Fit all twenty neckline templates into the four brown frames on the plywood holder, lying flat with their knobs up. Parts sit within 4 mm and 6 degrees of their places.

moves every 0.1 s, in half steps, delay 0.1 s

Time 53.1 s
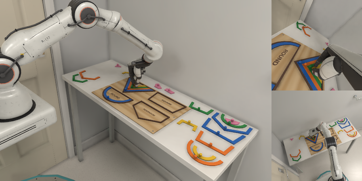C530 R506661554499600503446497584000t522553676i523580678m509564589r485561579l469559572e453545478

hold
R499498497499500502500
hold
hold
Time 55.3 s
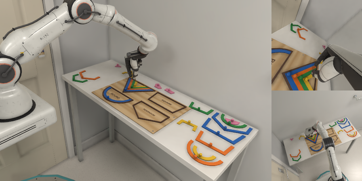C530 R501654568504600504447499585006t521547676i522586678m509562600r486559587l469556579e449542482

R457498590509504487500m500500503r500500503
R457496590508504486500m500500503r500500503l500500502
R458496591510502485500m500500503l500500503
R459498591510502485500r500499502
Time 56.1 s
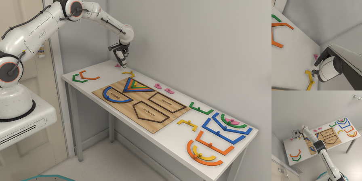C530 R484654609524596514451500587006t521547676i522586678m509562605r486558593l470555585e435544498

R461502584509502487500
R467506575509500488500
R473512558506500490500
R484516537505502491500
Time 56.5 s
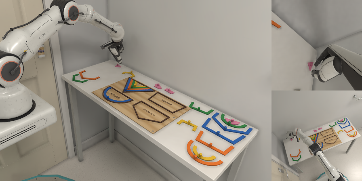C530 R476656626533593517452501588006t521547676i522586678m509562605r486557594l470555585e428550506

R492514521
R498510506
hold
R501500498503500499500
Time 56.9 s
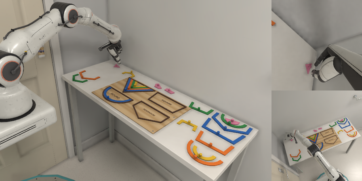C530 R474659631536592519453501588006t521547676i522586678m509562605r486557594l470555585e427554509

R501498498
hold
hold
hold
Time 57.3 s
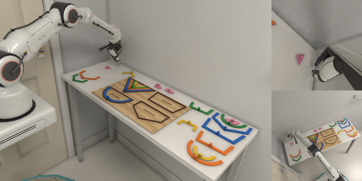C530 R474659631536591519453500588006t521547676i522586678m509562605r486557594l470555585e427554509

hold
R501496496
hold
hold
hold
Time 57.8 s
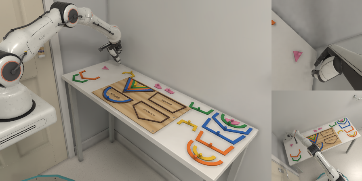C530 R475659631536591519453500588006t521547676i522586678m509562605r486557594l470555585e427554509

R494486493498500506500
R485474490494502510500
R472472483491504518500
R456480475489504524500
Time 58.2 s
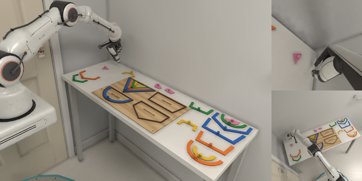C530 R472656630531594516454500589006t521547676i522586678m509562605r486557594l470555585e426552508

R449490470485506527500
R445496470485506528500
R449506472487504527500
R458514475488504525500
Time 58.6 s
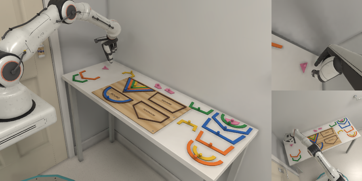C530 R460654623513599506457500590006t521547676i522586678m509562605r486557594l470555585e425549507

R472518483490504520500
R485518488495502513500
R494510493
R499502497499500502500
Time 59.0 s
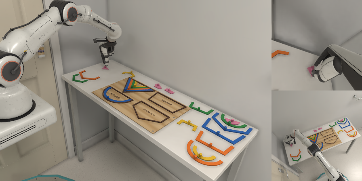C530 R454658620501600500459500591006t521547676i522586678m509562605r486557594l470555585e426552508

R499500497
hold
hold
hold
R501508498
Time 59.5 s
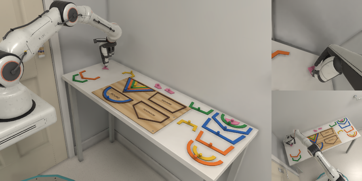C530 R454659620500600500459500591006t521547676i522586678m509562605r486557594l470555585e427552508

R501516498
R501520498
R500514500
R499506497
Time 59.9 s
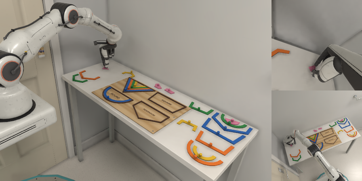C530 R454662620500600500459500591006t521547676i522586678m509562605r486557594l470555585e427554509

hold
hold
hold
Rt500502500i500497500
Rt500504500i500495500
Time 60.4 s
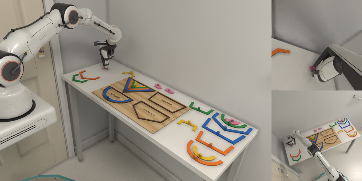C530 R454663620500600500459500591006t521547676i522586678m509562605r486557594l470555585e427555509

R501500498t500504500i500495500
Rt500504500i501494500
Rt500504500i501494500
Rt500501500i500498500
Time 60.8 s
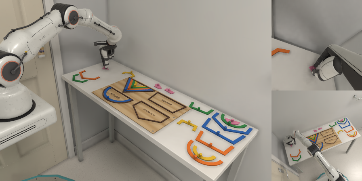C530 R454663620500600500459500591000t522551677i523581679m509562605r486557594l470555585e427555509

Rt500504499i500495498m500500499r500500499l500501498
Rt500508497i501492496m500499495r500500496l501500496
R500496496t501510496i502491496r500500496l501501496
R499480497t501509497m500500495r500500496l501501496
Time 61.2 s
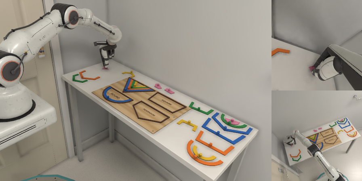C530 R454663620500600500459500591000t521551677i523579678m509562603r486557592l470556583e427555509

R504462495t501507498i501493498m500500495r500500496l501501496
R519452477t501506499i501494499r500501496
R538452457503498499500t500504499i500496499m500500496r500501496l500501497
R558464439503494499500i501495499m500501497
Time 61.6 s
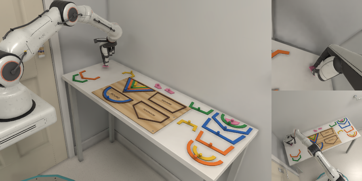C530 R456657618501600500459500591000t522552676i523579678m509561597r486557586l470557578e427551507

R568482428501494498500t501506498i501494498m500501497r499502498l500501498
R575494422501494498500t501507498i501493498m500501497r499502498l500501498
R576496420503494499500t501508498i501492497m500501497r499501497l500501498
R577498418501494498500t501509498i501491497m500501497r500501497l500501498
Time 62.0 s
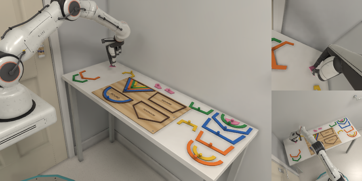C530 R470652605503600503455499589000t521551676i523579678m509563593r486559583l469558575e433543499

R576500420501494498500t501510497r500502498
R576500420501494498500m500500498r500502498l500500499
R575500422501494498500
R575498422501494498500m500500499
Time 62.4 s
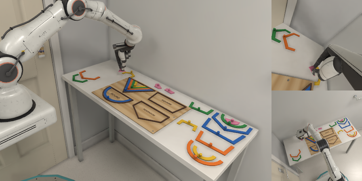C530 R486652588504600505451497587000t521552676i523578678m509564590r486561580l469559573e440541491

R573500423501494498500
R575502422501494496500
R572504425501494498500
R559510437501496498500
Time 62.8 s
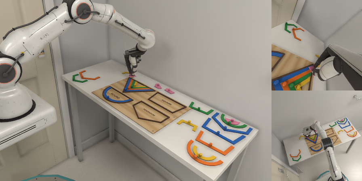C530 R503652571506600508447496585000t521552676i523578678m509564589r486561580l469559573e448543484

R547520450501496498500
R526526471
R508526490
R497516501t501508498i501493498
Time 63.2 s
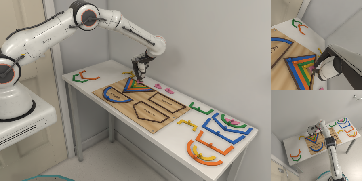C530 R514656561506599509445495583000t521552676i523578678m509564589r486561580l469559573e454548479

Rt501505499i500496499
Rt501504499m500499502r500499502l501499502
Rm500499504r500499503
Ri501495498m500499504r500499503l501499503
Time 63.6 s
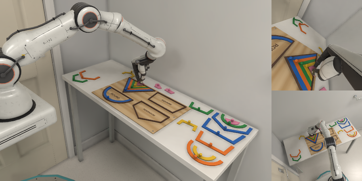C530 R513659561506599509445496583000t522552676i523579679m509564590r486560580l469559573e455549480

hold
hold
hold
R498500499
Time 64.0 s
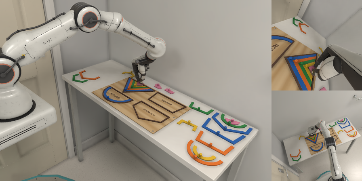C530 R513659561506599509445496583000t522551676i523579678m509563594r486559583l469558576e455549480

R496500499
hold
hold
hold
R498500499499496497500
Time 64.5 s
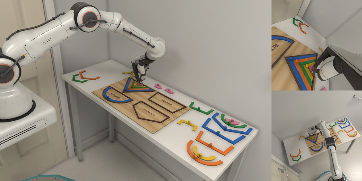C530 R513659561506599509445496583000t522551676i523579678m509563594r486559583l469558576e455549480

R498502499497494497500
R498504499
R499504497
R497502497
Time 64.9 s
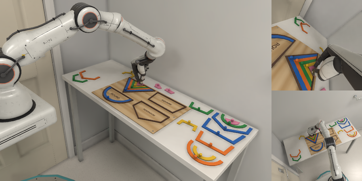C530 R513660561507599508442498582000t522551676i523579678m509563594r486559583l469558576e455550481

R497500497
R501502503493500506500
R505504504486500514500
R505504504489500511500t501506499
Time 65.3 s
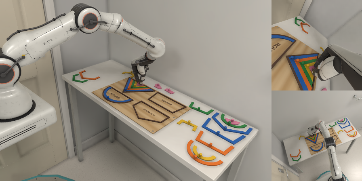C530 R513661561505600506443499582000t522551676i523579678m509563594r486559583l469558576e455552481

R502502501t502507498i501494498m500500499l501500499
Rt501506499r500501499
Rt501504499i501496499
R498498499i500496499m500500501r500500501l500500501
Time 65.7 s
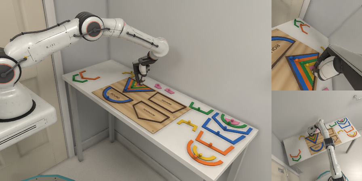C530 R513662561500600501443500582000t523552677i523579678m509563593r486560583l470558575e457558483

hold
Rt500503499i500497499
Rt500501500i501499500m500500499r500500499l500500499
Rt500499500i500501500
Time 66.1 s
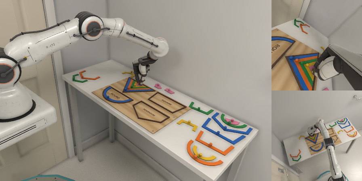C530 R513661561501600501443500582000t523552677i523579678m509563594r486560584l469558576e457558483

Rt500499500i500501500
Rt500498500i500502500
Rt500497500i500503500
Rt500496500i499506500m500500502r500500501l501500501
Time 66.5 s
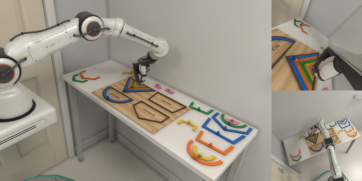C530 R513662561501600501443500582001t522550677i523581678m509563593r486560583l469558575e457558483

Rt500498500m500499507r500499506l501498504
Rt499499500i499503500m500499507r500498507l501497504
Rm499500507r500498507l501498504
R498494499m499500503
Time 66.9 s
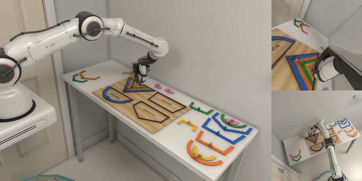C530 R513662561501600501443500582006t522547677i522586678m509562600r486558589l470555579e457558483

R498480499m500500503r500500503l501500503
R494462500m500500503
R474450507l500500502
R450448519r499500501l500501502
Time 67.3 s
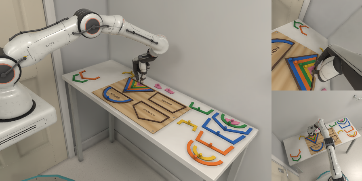C530 R513656562501600501443500582006t521547677i522586678m509562605r486557593l470555583e456555482

R424460531
R409476536
R399488538
R399494540
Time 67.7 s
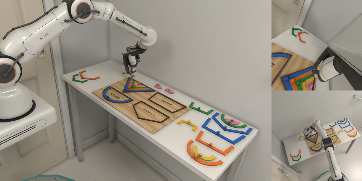C530 R495649569501600501443500582006t521547677i522586678m509562605r486557594l470555584e447542484

R401498539
R402498537
R399498538
R402498537
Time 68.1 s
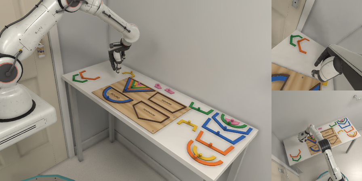C530 R473649577501600500443500582006t521547677i522586678m509562605r485557594l470555584e436532487

R402498537
R402496537
R401496539
R405498536
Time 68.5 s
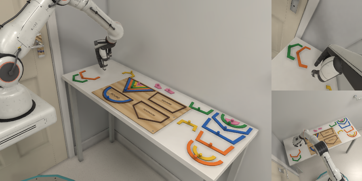C530 R452649586501600500443501582006t521547677i522586678m509562605r485557594l470555584e426527491

R415498532
R428498526
R450496517
R468496511
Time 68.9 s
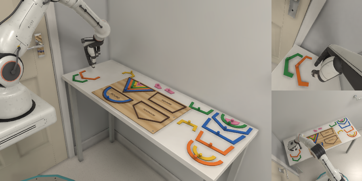C530 R434649593501600500443501582006t521547677i522586678m509562605r485557594l470555584e418525494

R485496505
hold
hold
hold
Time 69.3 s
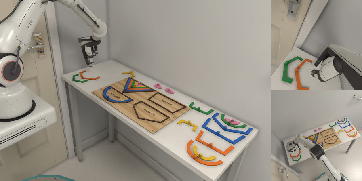C530 R431649594501600500443500582006t521547677i522586678m509562605r485557594l470555584e416524494

hold
hold
R501498496
hold
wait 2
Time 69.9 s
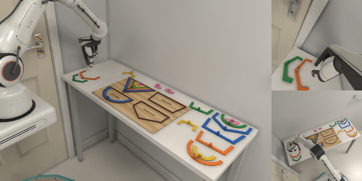C530 R431649594501600501443500582006t521547677i522586678m509562605r485557594l470555584e416524494

B501497500
B503490499
B507479497
B511468495
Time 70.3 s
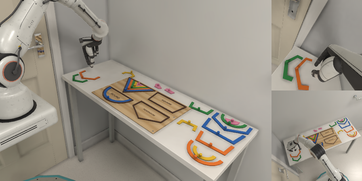C530 R434649593501600500443500582006t521547677i522586678m509562605r485557594l470555584e418524493

B514459494
B517451494
B518446493
B519442492
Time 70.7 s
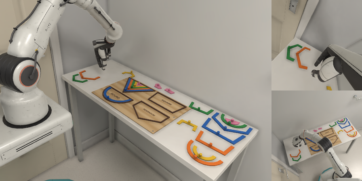C530 R457649584501600500444500583006t521547677i522586678m509562605r485557594l470555584e436524485

B520440492
B521439492
B520440492
B519443492
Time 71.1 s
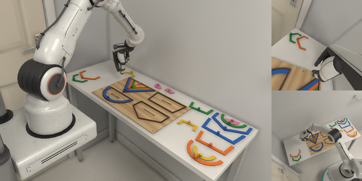C530 R486649571501600500446500584006t521547677i522586678m509562605r485557594l470555584e463524473

B517449493
B514459494
B511468496
B508478497
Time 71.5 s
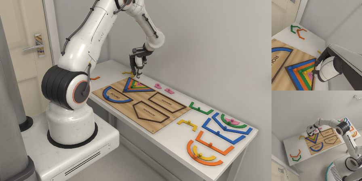C530 R510649560501600501448500585006t521547677i522586678m509562605r485557594l470555584e486524462

B504487498
hold
hold
hold
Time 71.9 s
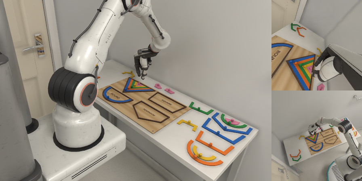C530 R514649557501600501448500586006t521547677i522586678m509562605r485557594l470555584e492524458

hold
hold
hold
hold
E508503
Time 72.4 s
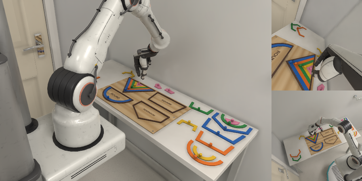C530 R514649557501600500448500586006t521547677i522586678m509562605r485557594l470555584e492524459

E532513
E565526
E596539
E613546
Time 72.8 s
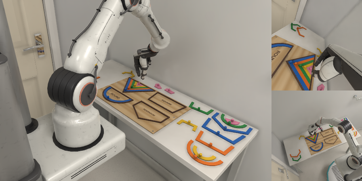C530 R514649557501600500448500586006t521547677i522586678m509562605r485557594l470555584e492524459

E611545
E593538
E560525
hold
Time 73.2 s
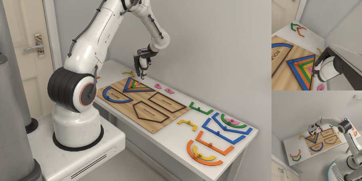C530 R514649557501600500448500586006t521547677i522586678m509562605r485557594l470555584e492524458

hold
hold
hold
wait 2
R512498485
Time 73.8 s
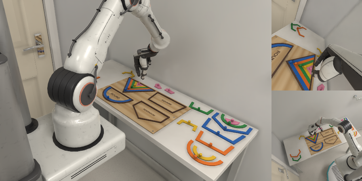C530 R514649557501600500448500586006t521547677i522586678m509562605r485557594l470555584e492524459

R526498471
R547498455499502503500
R560498441
R567498431498502504500
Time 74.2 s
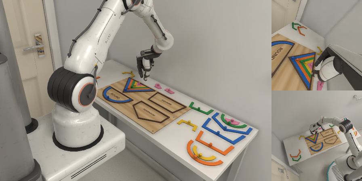C530 R520649552501600500449500586006t521547677i522586678m509562605r485557594l470555584e495524456

R571498426
R576500423497502502500
R575500424497502502500
R574498427497500502500
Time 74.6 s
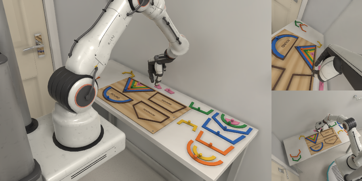C530 R536649536498600500450499587006t521547677i522586678m509562605r485557594l470555584e502523449

R577498425497500502500
R575500424495502503500
R576500423495502503500
R575498424497502502500
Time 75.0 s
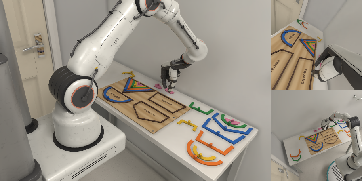C530 R552649521496600499451499587006t521547677i522586678m509562605r485557594l470555584e510524443

R574498427497502502500
R572500428
R577500425497502502500
R575498424497502502500
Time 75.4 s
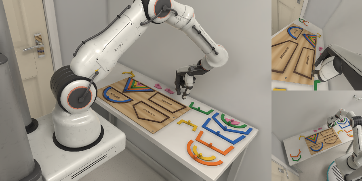C530 R569649505494600497452499588006t521547677i522586678m509562605r485557594l470555584e518528436

R573498425497502502500
R572500428497500502500
R574500427497500502500
R572500428497502502500
